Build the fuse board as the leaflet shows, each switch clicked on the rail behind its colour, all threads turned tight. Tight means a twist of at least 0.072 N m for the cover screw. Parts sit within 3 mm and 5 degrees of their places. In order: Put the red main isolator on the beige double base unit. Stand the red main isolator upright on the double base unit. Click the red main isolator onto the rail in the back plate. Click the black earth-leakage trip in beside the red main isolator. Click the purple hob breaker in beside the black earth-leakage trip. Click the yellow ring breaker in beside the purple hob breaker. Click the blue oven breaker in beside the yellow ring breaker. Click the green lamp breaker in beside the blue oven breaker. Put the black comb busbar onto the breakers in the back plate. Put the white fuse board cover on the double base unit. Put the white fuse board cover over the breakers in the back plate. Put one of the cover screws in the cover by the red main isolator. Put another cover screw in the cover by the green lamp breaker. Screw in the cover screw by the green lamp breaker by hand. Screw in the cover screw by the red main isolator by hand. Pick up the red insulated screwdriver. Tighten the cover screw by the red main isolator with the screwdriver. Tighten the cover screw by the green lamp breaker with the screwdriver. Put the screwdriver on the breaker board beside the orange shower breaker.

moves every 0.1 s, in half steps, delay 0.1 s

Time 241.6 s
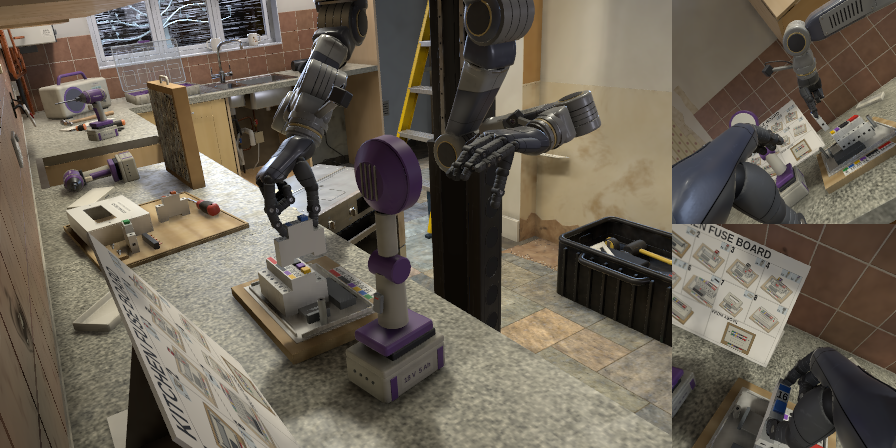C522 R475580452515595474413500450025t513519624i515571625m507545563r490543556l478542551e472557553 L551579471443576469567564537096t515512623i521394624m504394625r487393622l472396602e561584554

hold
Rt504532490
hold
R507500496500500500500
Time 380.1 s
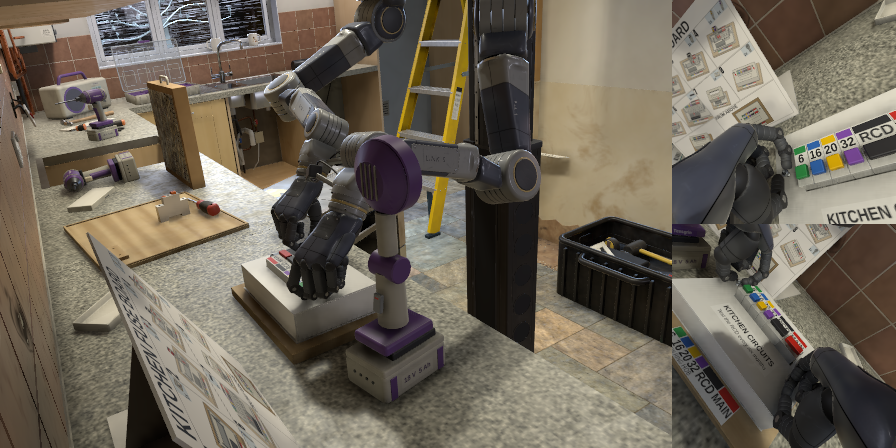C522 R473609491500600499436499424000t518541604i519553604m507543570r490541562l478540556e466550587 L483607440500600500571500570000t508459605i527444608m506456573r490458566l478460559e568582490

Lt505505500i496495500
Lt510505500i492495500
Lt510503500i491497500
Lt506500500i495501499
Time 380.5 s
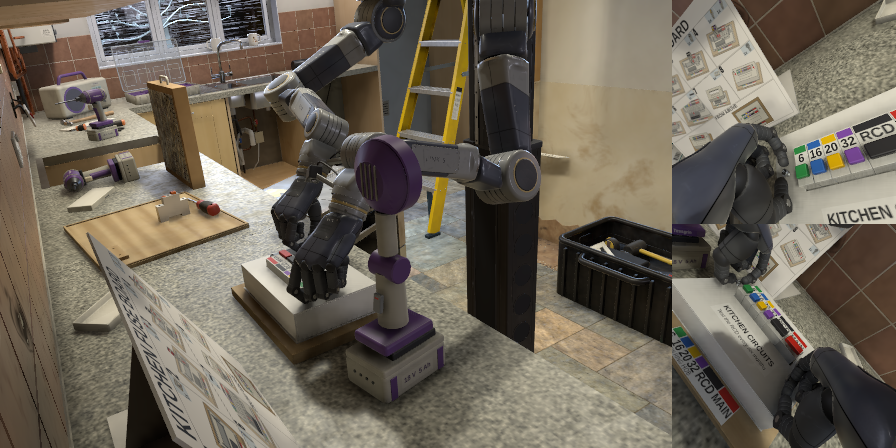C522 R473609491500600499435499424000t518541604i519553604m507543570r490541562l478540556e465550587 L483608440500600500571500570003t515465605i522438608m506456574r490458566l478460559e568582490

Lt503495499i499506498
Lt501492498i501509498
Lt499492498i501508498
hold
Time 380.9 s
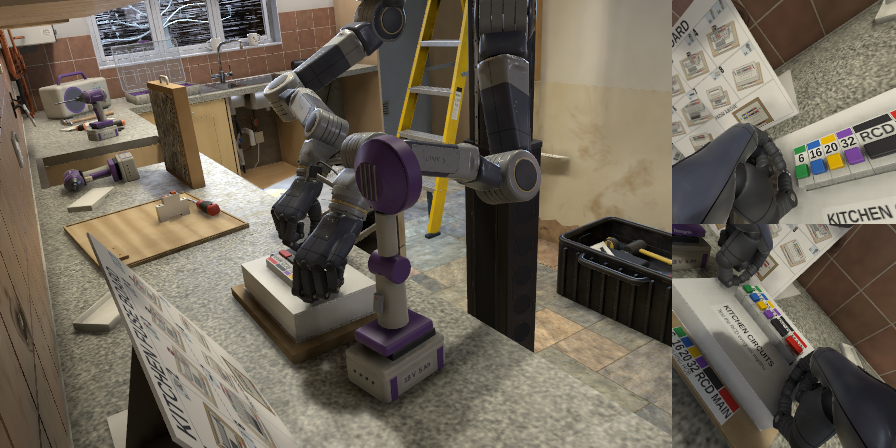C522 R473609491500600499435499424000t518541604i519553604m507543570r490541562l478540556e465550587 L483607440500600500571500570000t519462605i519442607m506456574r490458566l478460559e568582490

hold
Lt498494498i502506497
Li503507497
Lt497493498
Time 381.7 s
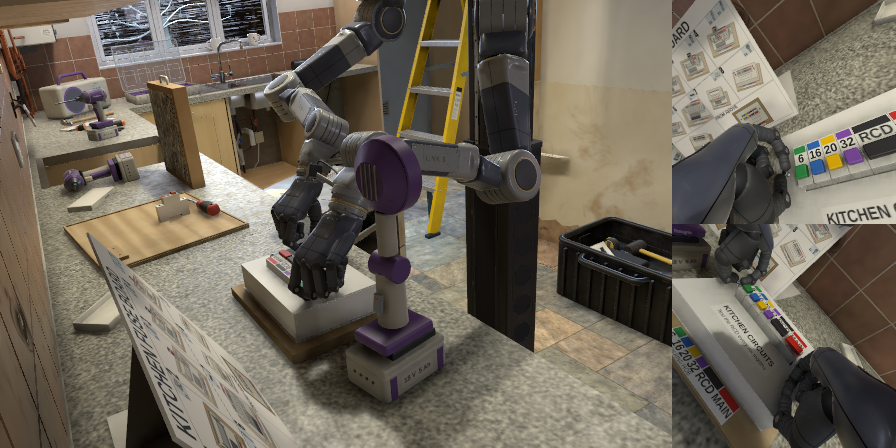C522 R473609491500600499436499424000t518541604i519553604m507543570r490541562l478540556e466550587 L483607440500600500571500570000t513460605i524444608m506456574r490458566l478460559e568582490

Lt496500500i502499500
Lt495502500i503497500
Lt497504500
Lt503505500i498495500
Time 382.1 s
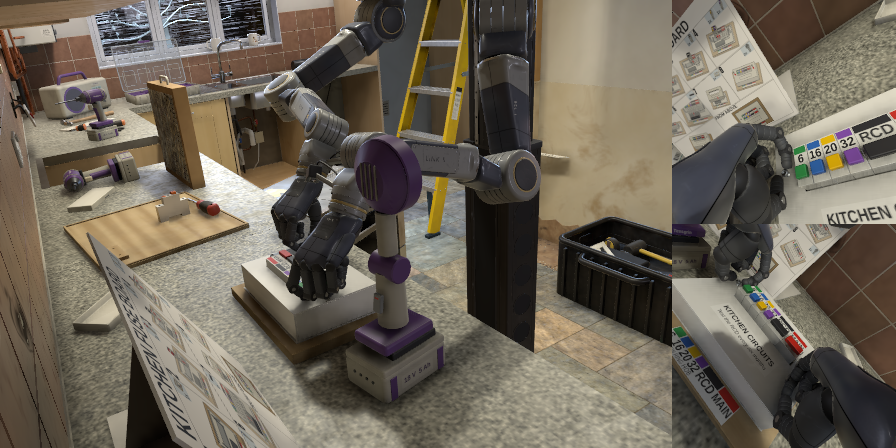C522 R473609491500600499436499424000t518541604i519553604m507543570r490541562l478540556e466550587 L483608440500600500571500570000t507460605i527444608m506456574r490458566l478460559e568582490

Lt508504500i493495500
Lt511503500i491496500
Lt508501500i494499500
Lt504498499i497504499
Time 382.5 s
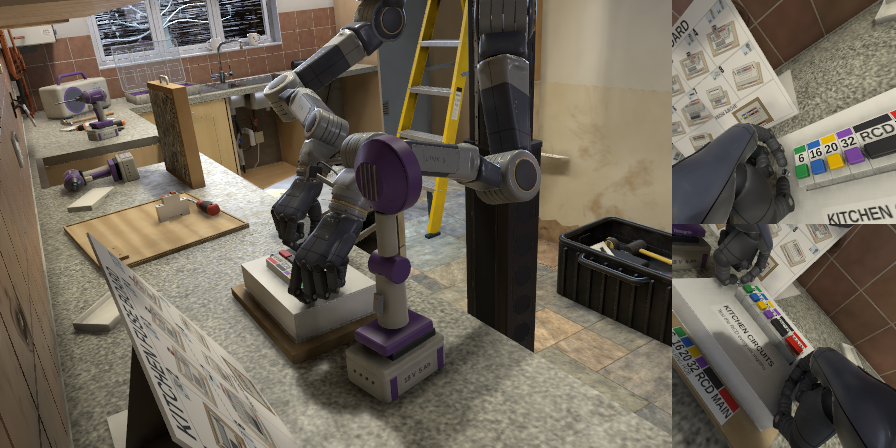C522 R473609491500600499436499424000t518541604i519553604m507543570r490541562l478540556e465550587 L483608440500600500571500570003t517465605i520438608m506456574r490458566l478460559e568582490

Lt501494498i500508498
Lt500492498i501509498
Lt499494499i501507498
hold
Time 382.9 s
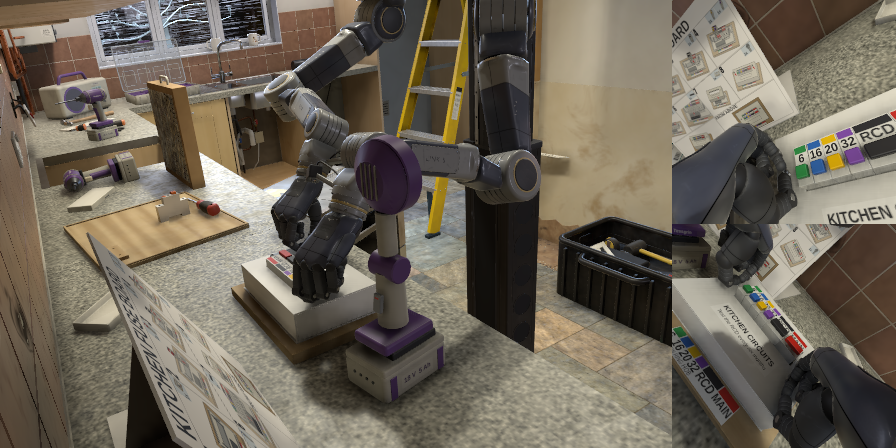C522 R473609491500600499435499424000t518541604i519553604m507543570r490541562l478540556e466550587 L483607440500600500571500570000t519462604i519443608m506456574r490458566l478460559e568582490

Lt498494498i502506497
Lt497494497
Lt497493497i503507496
hold
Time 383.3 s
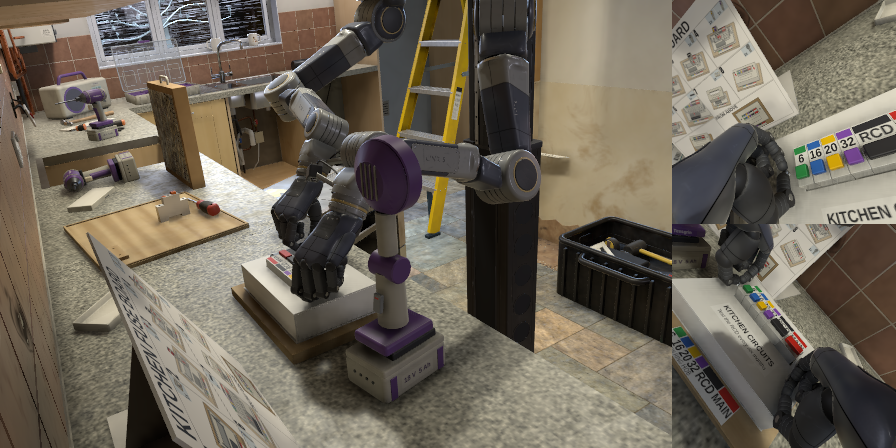C522 R473609491500600499436499424000t518541604i519553604m507543570r490541562l478540556e466550587 L483607440500600500571500570000t516461605i520443608m506456574r490458566l478460559e568582490

Lt498493498
Lt499492498i500507497
Li500507497
Lt496499500i503501499
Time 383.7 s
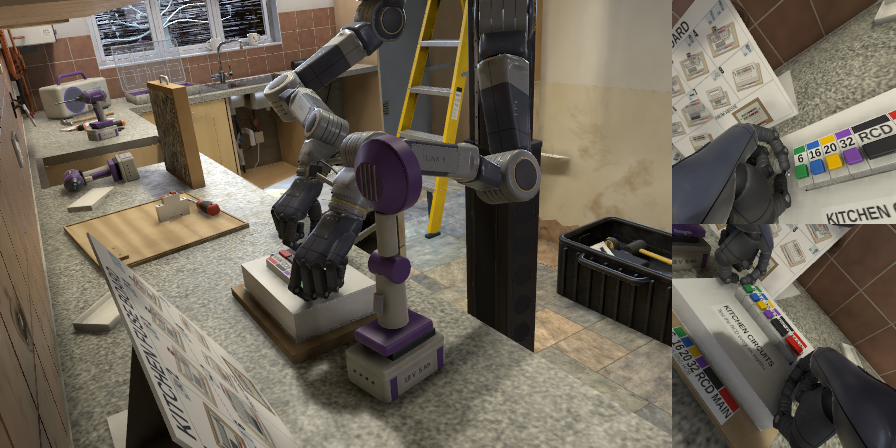C522 R473609491500600499436499424000t518541604i519553604m507543570r490541562l478540556e466550587 L483607440500600500571500570000t513460605i524444608m506456574r490458566l478460559e568582490

Lt494501499i504498499
Lt495503500
Lt500505500i500496500
Lt506505500i495495500
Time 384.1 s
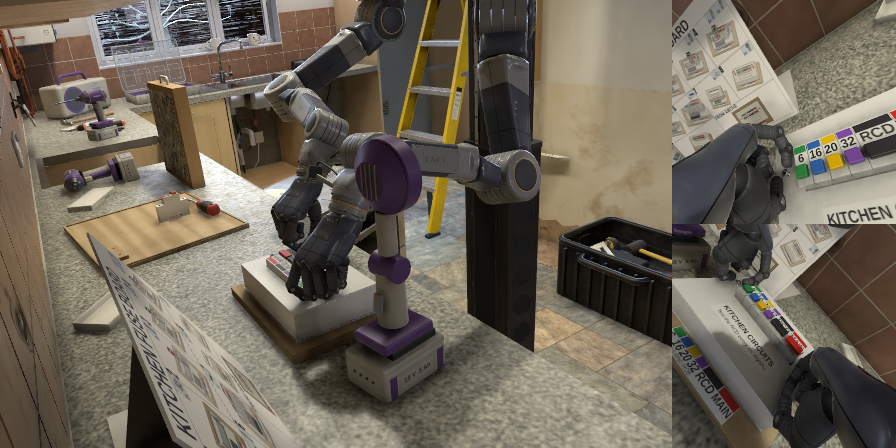C522 R473609491500600499436499424000t518541604i519553604m507543570r490541562l478540556e466550587 L483608440500600500571500570000t508460605i528443607m506456574r490458566l478460559e568582490

Lt510504500i491495500
Lt509502500i492498500
Lt506499500i496502500
Lt502495499i499507499
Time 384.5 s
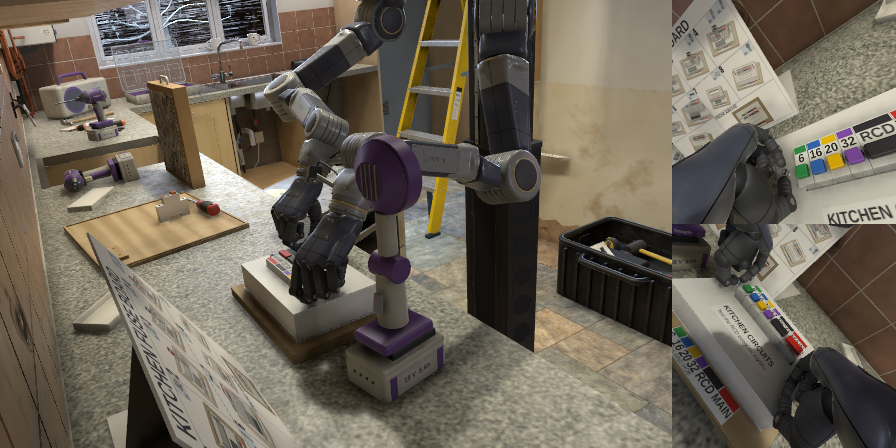C522 R473609491500600499435499424000t518541604i519553604m507543570r490541562l478540556e466550587 L483608440500600500571500570003t517465605i520438607m506456574r490458566l478460559e568582490

Lt501492498i501509498
Lt499493498i501508498
hold
Lt498494498
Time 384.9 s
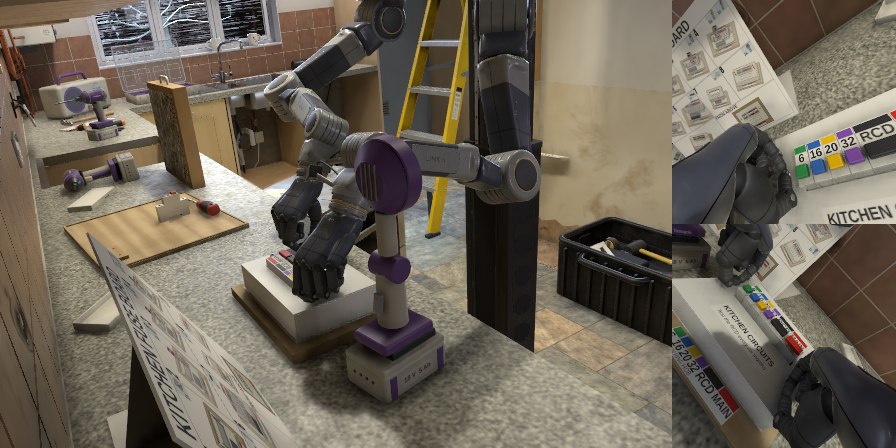C522 R473609491500600499435499424000t518541604i519553604m507543570r490541562l478540556e466550587 L483607440500600500571500570000t519462605i519443608m506456574r490458566l478460559e568582490

Lt498494497i502506496
Lt497494497i503507496
Lt497493497
Lt498493498i502507497
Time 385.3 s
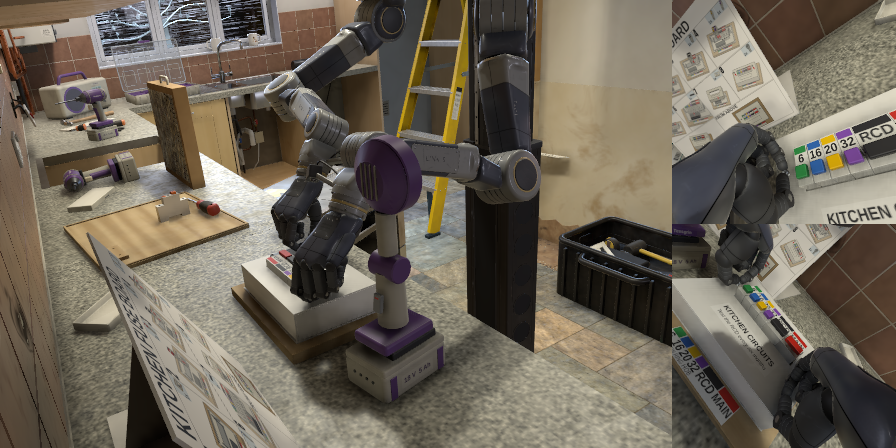C522 R473609491500600499436499424000t518541604i519553604m507543570r490541562l478540556e466550587 L483607440500600500571500570000t516461605i521443608m506456574r490458566l478460559e568582490

Lt499492498i501508497
hold
Lt497498500i502502499
Lt495501500i503499499
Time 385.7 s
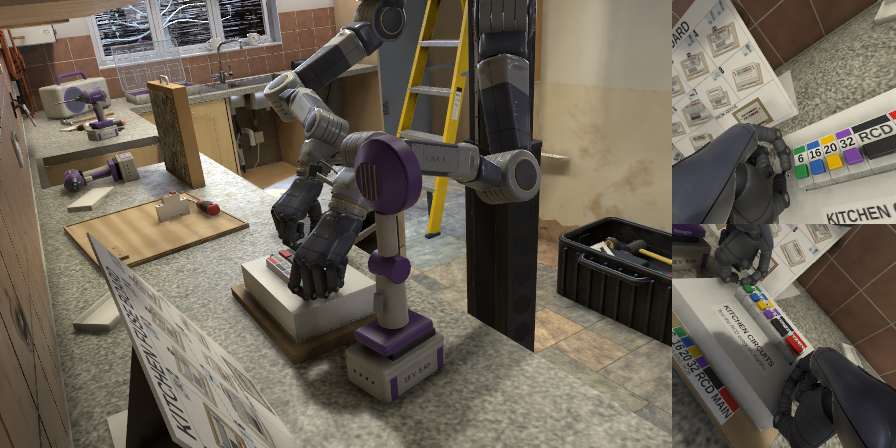C522 R473609491500600499436499424000t518541604i519553604m507543570r490541562l478540556e466550587 L483607440500600500571500570000t512459605i525445608m506456574r490458566l478460559e568582490

Lt495502500i503497500
Lt498504500i502496500
Lt504505500i497495500
Lt509505500i492495500
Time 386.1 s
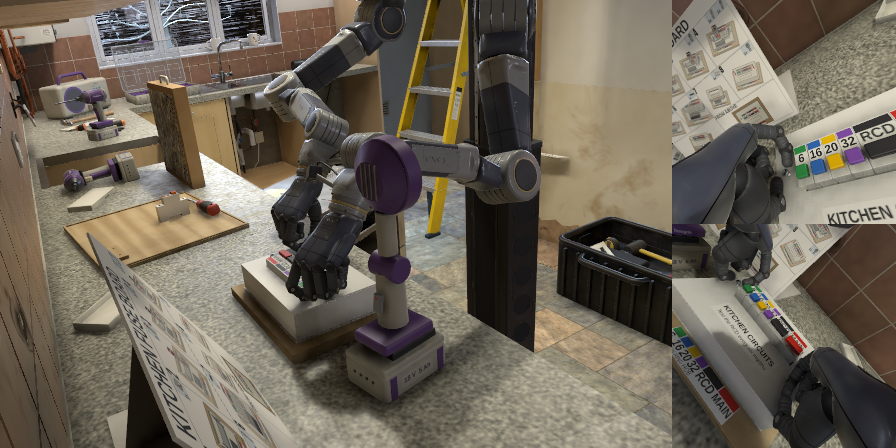C522 R473609491500600499436499424000t518541604i519553604m507543570r490541562l478540556e466550587 L483608440500600500571500570000t508461605i528442608m506456574r490458566l478460559e568582490

Lt510504500i490496500
Lt507501500i494500500
Lt503497499i498505499
Lt501492498i501509498
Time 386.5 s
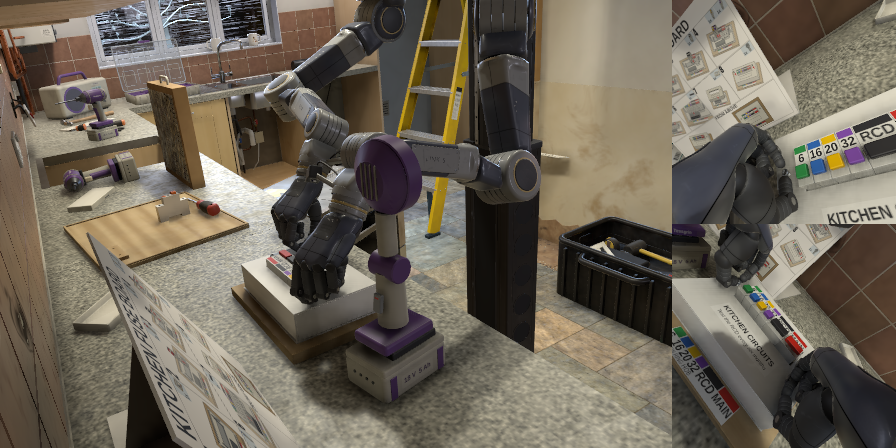C522 R473609491500600499436499424000t518541604i519553604m507543570r490541562l478540556e466550587 L483608440500600500571500570003t518465605i518438608m506456574r490458566l478460559e568582490

Lt500491498i501509498
Lt499494499i501506498
hold
Lt498494497i502506496
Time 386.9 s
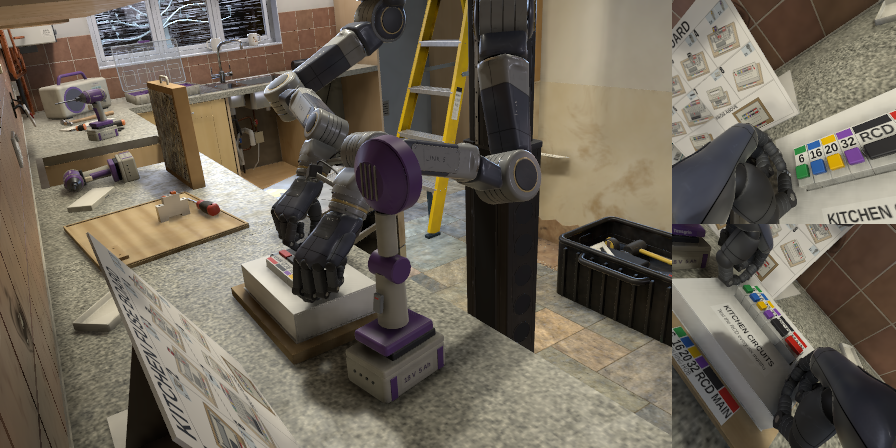C522 R473609491500600499435499424000t518541604i519553604m507543570r490541562l478540556e466550587 L483607440500600500571500570000t518461605i518442608m506456574r490458566l478460559e568582490

Lt498494497i503507496
Lt497493497
Li502508497
Lt498492498i501508497
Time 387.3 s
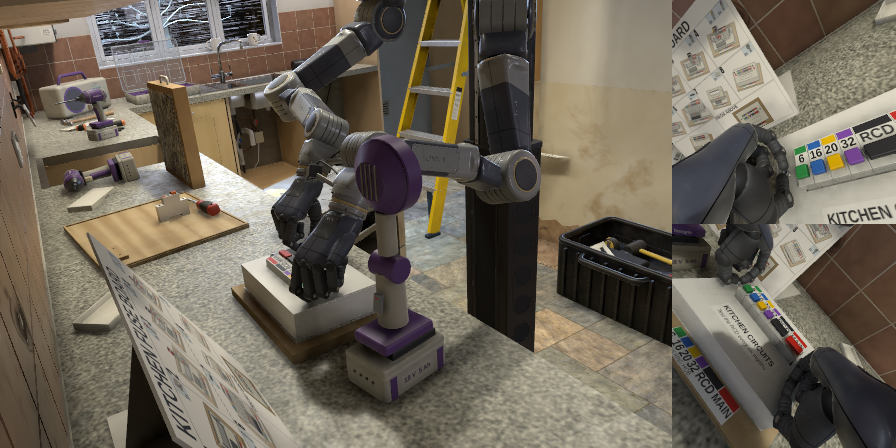C522 R473609491500600499436499424000t518541604i519553604m507543570r490541562l478540556e466550587 L483607440500600500571500570000t515461605i522443608m506456574r490458566l478460559e568582490

hold
Li499508496
Lt496499499i502501499
Lt495502499i503498499
